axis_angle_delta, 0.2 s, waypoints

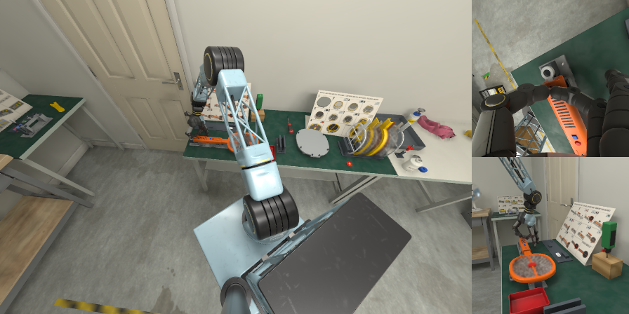R 802 -12 66, -7 34 -94, 33 -88 -35, 0, tips 0 -13 158, 30 101 174, 0 10 159, -30 101 174. Camera 0 163 912, 47 -32 -82, -55 -83 0

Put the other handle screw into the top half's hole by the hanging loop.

position: 0.0 0.0 0.3; gripper: 0.0; thumb: 0.0 0.3 -0.2; index: 0.0 0.0 0.0; middle: 0.0 -0.3 -0.1; ring: 0.0 0.0 0.0
